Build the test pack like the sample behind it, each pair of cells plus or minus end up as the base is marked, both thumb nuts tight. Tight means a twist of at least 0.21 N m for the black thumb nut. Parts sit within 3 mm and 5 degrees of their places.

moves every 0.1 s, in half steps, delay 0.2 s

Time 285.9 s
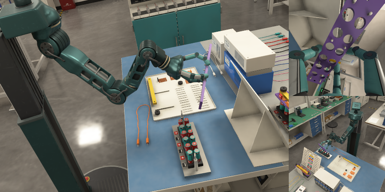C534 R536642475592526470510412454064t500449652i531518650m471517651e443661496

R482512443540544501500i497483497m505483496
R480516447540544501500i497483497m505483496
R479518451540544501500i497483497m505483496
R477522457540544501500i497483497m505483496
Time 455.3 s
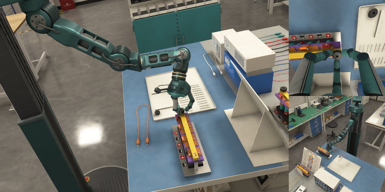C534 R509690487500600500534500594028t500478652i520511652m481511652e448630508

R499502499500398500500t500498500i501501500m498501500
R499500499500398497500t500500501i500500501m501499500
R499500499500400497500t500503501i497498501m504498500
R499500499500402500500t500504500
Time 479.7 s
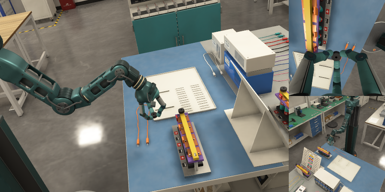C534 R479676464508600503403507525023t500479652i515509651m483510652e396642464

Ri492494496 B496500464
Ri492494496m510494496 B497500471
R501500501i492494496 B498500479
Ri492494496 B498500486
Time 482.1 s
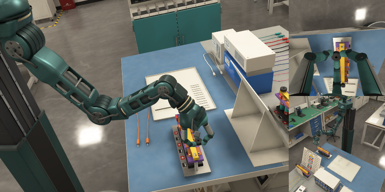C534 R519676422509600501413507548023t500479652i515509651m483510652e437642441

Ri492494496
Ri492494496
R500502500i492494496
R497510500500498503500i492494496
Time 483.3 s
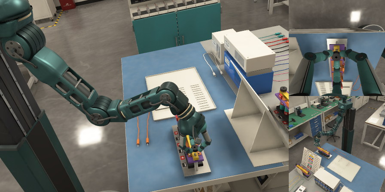C534 R515684422500600500409500542023t500479652i515509651m483510652e436643441

R499500501i492494496
Ri492494496
Ri492494496
Ri492494496
Ri492494496
Ri492494496
Ri492493496
Ri492493496
R500508500499492501500i493493496
R499516499497486500500i493493496
R499516499i493493496
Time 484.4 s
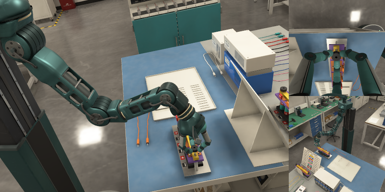C534 R514684422500600500409500542023t500479652i515509651m483510652e436643441

R499512499500496500500i492493496
R500508500i492493496
R500508500i493493496m511494495
R500508500i492493495
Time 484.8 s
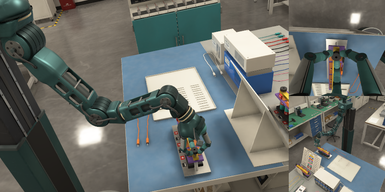C534 R514687422500600499407500536023t500479652i515509651m483510652e435644441

R500510500i492493495
Ri493493495
Ri493494496
Ri493493496
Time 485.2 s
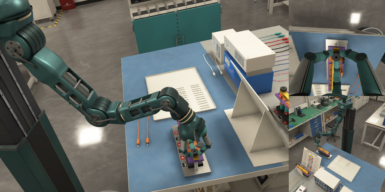C534 R514689422500600499407500536023t500479652i515509651m483510652e434644441

Ri493493496
R500500500500504500500i493493496
R501500499500524500500i493493496
R503502500500548500500i493493496
R503502500500574500500i493493496
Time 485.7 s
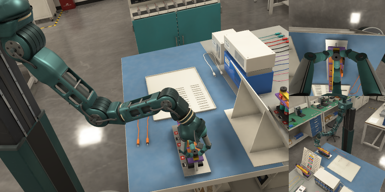C534 R514689422500600500409500542023t500479652i515509651m483510652e435644441

R503502500500594500500i492493495m511494494
R503502500500604500500t500510496i490492494m513493493
R503502500499608501500t500511495i488491493m515492492
R503502497499608501500i488490493
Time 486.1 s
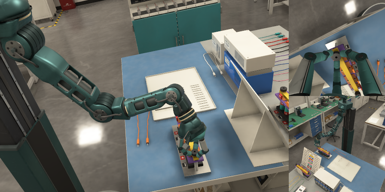C534 R514689422500600501451499587022t500480652i515509651m483510652e441640444

R503500497499608501500i488490493
R503500497499606501500i488490492
R503500497500604500500t500508497i490493495m511494495
R501500496500588500500t500503499i497497499m504498499
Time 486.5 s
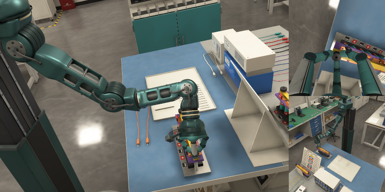C534 R515689422500600500516500599022t500480651i515509651m483510652e450632445

R501500496501562501500t500499500i501500500m499500500
R501500496500514503500t500499500m499501500
R500500497501466501500t500498500i501500500m498501500
R500502500500428500500t500497500i500500499m498501500
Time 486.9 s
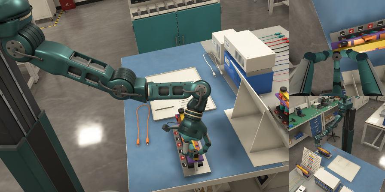C534 R515689422500600500563500578026t500479652i518511652m482510652e462618442

R497502500500406500500i501500499m498501500
R497500500500396500500t500499500
R499500499500392500500
R499500499499394499500i501501500m498501500
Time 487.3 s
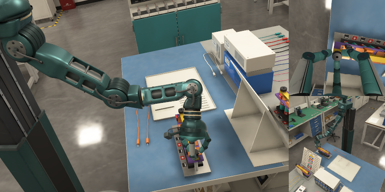C534 R515689422500600500506500600030t500476652i519511651m480512652e450632445

R499502499499394499500t500501500i500500501m502499500
R500502500500394500500t500503500i498499501m504498500
R499500499500398500500t500503501i498499501
R499498499500414497500t500503501i497498501m501499501
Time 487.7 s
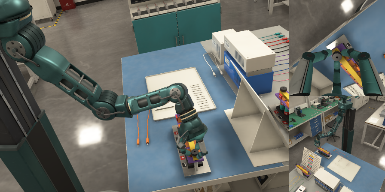C534 R515690422499600500435500576029t500477652i520511652m481511652e439641444

R499500499500438497500t500504500i496498500m499501500
R499500499500486500500t500505500i498499500
R500500500501534501500t500503499i496498498m506496498
R499500501501574501500t500507496i490495495m514492494
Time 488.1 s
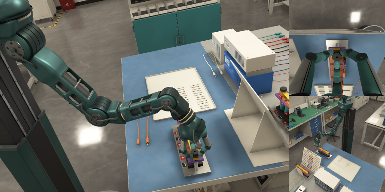C534 R515689422501600499409501540026t500480653i518510653m480511653e435644442

R499500501501596501500t500509495i488493494m515491493
R500498500500606500500i488493494
R500498500500606500500t500511495i487493493m515491492
R501498501499606501500t500512495i485492492m517490491
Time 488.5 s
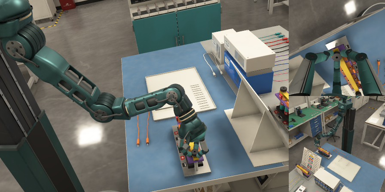C534 R515689422500600501451499587023t500481652i516509652m482510653e441640444

R503498500499606501500t500512494i484492491
R503498500500606500500
R501498499500602500500t500509496i488494494m513492494
R501498499500586500500t500503499i496498498m504497498
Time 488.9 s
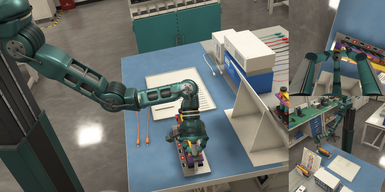C534 R515689422500600500526500597022t500482652i516509652m483510652e453629444

R501498499500562500500t500499500i501500500m499500500
R501498499500514500500t500499500m499501500
R501498499501466501500t500498500i501501500m498501500
R500500500501426501500t500498500m498501500
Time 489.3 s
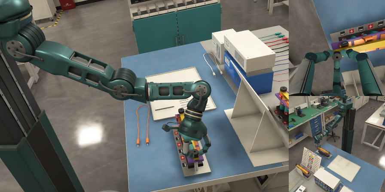C534 R515689422500600499565501576025t500480652i518511653m481511653e461619443

R500500500501404499500t500495500i503502499m496502500
R499502501501396499500i503502499
R499500501500394500500
R500500500499394499500
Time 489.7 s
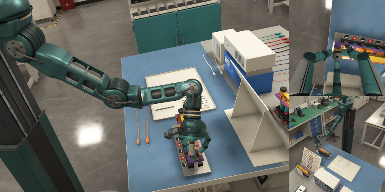C534 R515689422500600501506499600033t500475652i521512652m478513653e450632445

R499500499499394499500t500503500i498499501m503498500
R499502499500394500500t500505500i497498501m505497500
R499500499500398500500i496498500
R499500499500414497500t500505500i495497500m505497500
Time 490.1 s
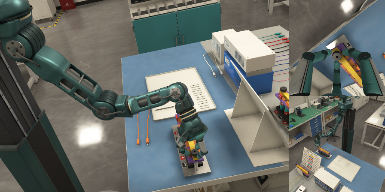C534 R515689422499600500435499576031t500477652i521512653m480512653e439641444

R500500497500436497500t500505500i495497500m505497500
R499500499500464500500t500499500i495497500m501499499
Rt500504498i494497497m508495496
Rt500509495i488493493m515492492
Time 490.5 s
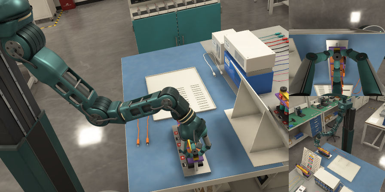C534 R515689422500600499408501538025t500481653i518510653m481511654e435643442

R500502500t500510496
R500500500500504500500
R500500500500522500500
R500500500500546500500
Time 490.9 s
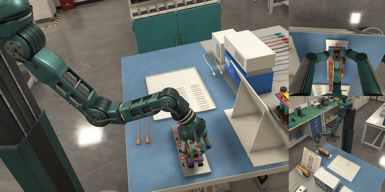C534 R515689422500600499407500537023t500481652i517510652m482510653e435644441

R500502500500574500500
R500502500501596501500
R500500500500604500500t500509496m514491493
R500500500500606500500t500511495i487493493m515491492
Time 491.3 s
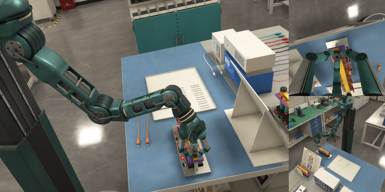C534 R515689422500600500435500576023t500481652i517510652m482510653e439641444

R500500500500606500500t500512495i486492492m517490491
R500500500499606501500t500512494i485491491m517489490
R503500500499606501500m517489490
R503500500501602501500t500509496i489494494m513492493
